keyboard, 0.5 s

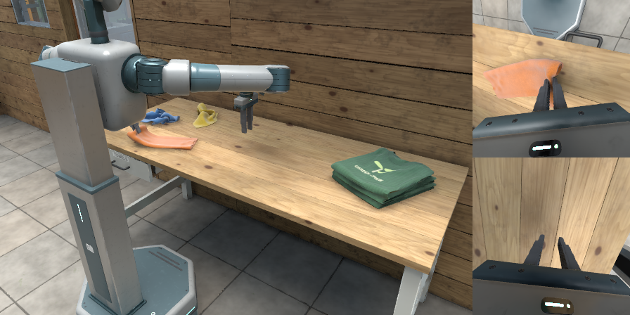R 30 721 1639, 0 100 0, -59 0 -80, 36. L -543 785 1795, 30 95 -9, -91 31 27, 9. Base. Camera 1648, -1 47 88, 100 3 0

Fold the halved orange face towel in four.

L> a66 f2 w29 e1 x4
